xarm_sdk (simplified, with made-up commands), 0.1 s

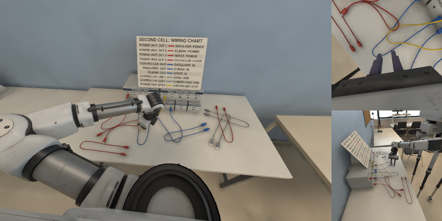R 585 153 120, 13 32 -94, 93 -38 0, 26. Base. Head 5 49. Camera 248 7 637, 66 6 -75, 9 -100 0
arm.set_servo_cartesian([584.6, 152.9, 119.5, -180.0, -20.4, 67.9])
arm.set_gripper_position(199)
base.move(0.0, 0.0, 0.0)
head.move(5.1, 48.7)

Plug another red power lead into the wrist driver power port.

arm.set_servo_cartesian([580.4, 221.3, 112.0, -180.1, -20.4, 82.9])
